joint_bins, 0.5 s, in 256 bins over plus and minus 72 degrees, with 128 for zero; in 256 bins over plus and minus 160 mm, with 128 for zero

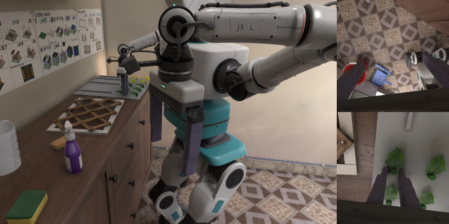R joints 70 132 -91 118 -85 70 22, 133 -577 25, 0 0 -100, -61 -79 0, 23. L joints -11 124 26 112 125 -88 33, 364 347 238, 0 0 -100, 0 -100 0, 128. Torso joints 337. Base. Camera 592 710 529, -47 -78 -42, -87 50 4

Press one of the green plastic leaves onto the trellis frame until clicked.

128 129 130 128 129 129 128 0 128 128 128 128 128 128 128 255 128 128 128 128
